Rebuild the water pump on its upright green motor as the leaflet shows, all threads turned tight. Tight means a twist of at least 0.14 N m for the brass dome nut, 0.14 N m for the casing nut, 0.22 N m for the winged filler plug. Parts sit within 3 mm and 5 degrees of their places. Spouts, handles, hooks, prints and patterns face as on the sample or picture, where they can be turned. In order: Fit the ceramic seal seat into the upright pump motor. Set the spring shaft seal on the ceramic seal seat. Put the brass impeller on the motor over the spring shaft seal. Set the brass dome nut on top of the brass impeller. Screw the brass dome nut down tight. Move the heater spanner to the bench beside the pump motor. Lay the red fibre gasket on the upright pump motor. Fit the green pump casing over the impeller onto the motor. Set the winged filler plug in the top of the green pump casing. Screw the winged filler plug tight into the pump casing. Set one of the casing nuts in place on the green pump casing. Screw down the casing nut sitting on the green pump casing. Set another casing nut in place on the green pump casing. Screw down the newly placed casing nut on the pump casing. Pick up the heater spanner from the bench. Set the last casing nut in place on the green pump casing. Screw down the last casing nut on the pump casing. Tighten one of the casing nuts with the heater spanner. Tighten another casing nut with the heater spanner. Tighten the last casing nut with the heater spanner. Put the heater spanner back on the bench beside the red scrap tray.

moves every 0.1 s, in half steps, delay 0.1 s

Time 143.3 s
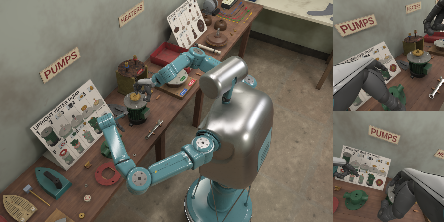C548 R460748496470591472432500573028t516517607i516577607m506543575e531725549 L430765469530591528568500427071t515512623i515394623m506456574e467745378

B500561499
B500557499
B501552500
B501547500
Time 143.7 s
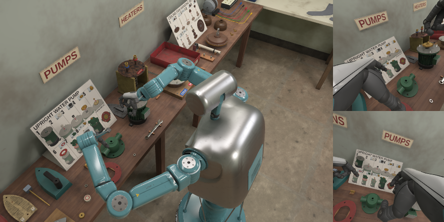C548 R445749473470592473432500573028t516517607i516577607m506543575e516725526 L415766446530591528568500426071t515512623i515394623m506456574e451745355

B500540500
B500533500
B500525500
B500517500
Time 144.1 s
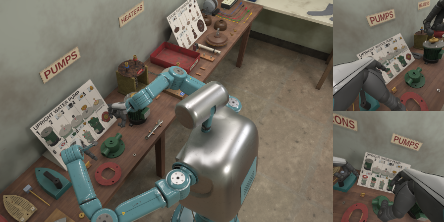C548 R435749457470592473432500573028t516517607i516577607m506543575e506725511 L405766430530591528568500426071t515512623i515394623m506456574e441745339

B500508500
hold
R502500502
hold
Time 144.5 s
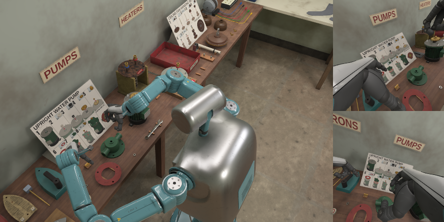C548 R432749454470592473432500573028t516517607i516577607m506543575e503725507 L402766426530591528568500426072t515512623i515394623m506456574e439745335

hold
hold
hold
hold
hold
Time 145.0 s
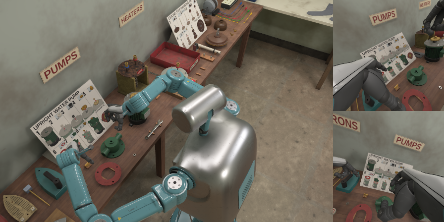C548 R432749454470591472432500573028t516517607i516577607m506543575e503725507 L403766427530591528568500426072t515512623i515394623m506456574e439745335

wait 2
R500522500 L500520500t500496501i500504501
R500548500 L500544498t500489501i500513502
R498580500 L500574498t500485501i500518497
R500604498 L500596498t500487497i500515495
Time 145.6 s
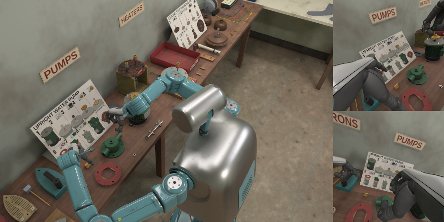C548 R432753454470592473432500573028t516517607i516577607m506543575e503728508 L403770426530591528568500426065t515508624i515399625m506456574e439746335

R500618498e496562513 L501610496t500489491i500512487
R500622498e498560510 L501614496t501487483i501510485
R500624498e499562506 L501614496i500504492
R500622498e500566502 L501610496t500495491i501503494
